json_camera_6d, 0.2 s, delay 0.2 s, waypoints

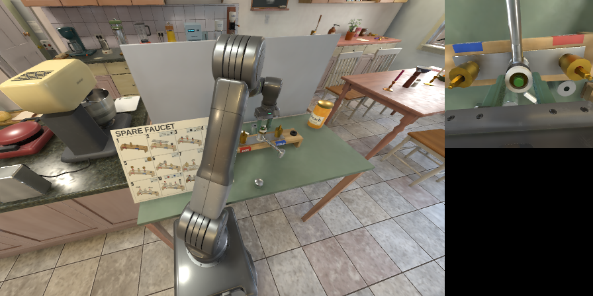R 220 -109 804, 0 70 72, -97 18 -17, 43. Base. Head -14 46. Camera 662, 0 -70 -72
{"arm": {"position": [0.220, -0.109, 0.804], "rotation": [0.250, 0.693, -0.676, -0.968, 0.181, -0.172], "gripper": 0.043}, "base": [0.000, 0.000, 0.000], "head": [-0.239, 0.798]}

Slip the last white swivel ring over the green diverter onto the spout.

{"arm": {"position": [0.220, -0.099, 0.814], "rotation": [0.247, 0.691, -0.680, -0.969, 0.181, -0.168], "gripper": 0.033}, "base": [0.000, -0.001, 0.000], "head": [-0.248, 0.796]}
